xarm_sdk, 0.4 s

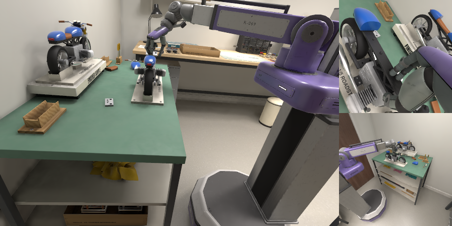R 593 -257 1027, 0 0 -100, 87 49 0, 34, tips 15 23 122, 23 72 123, 6 72 123, -9 31 78, -18 32 70. Base. Camera 603 656 1201, -11 -87 -48, -99 7 11
arm.set_servo_cartesian([593.4, -257.1, 1027.0, 180.0, -0.1, 119.5])
arm.set_gripper_position(312)
arm.move_thumb(15.0, 22.8, 121.9)
arm.move_index(23.4, 71.8, 123.1)
arm.move_middle(6.3, 72.2, 123.3)
arm.move_ring(-8.8, 31.0, 78.3)
arm.move_little(-18.5, 32.3, 70.4)
base.move(0.0, 0.0, 0.0)

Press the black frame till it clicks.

arm.set_servo_cartesian([591.8, -256.5, 1009.5, 180.1, 0.3, 119.5])
arm.move_thumb(15.0, 22.7, 121.9)
arm.move_index(23.3, 71.7, 123.1)
arm.move_middle(6.3, 72.1, 123.3)
arm.move_ring(-8.9, 30.9, 77.2)
arm.move_little(-18.2, 32.6, 71.0)
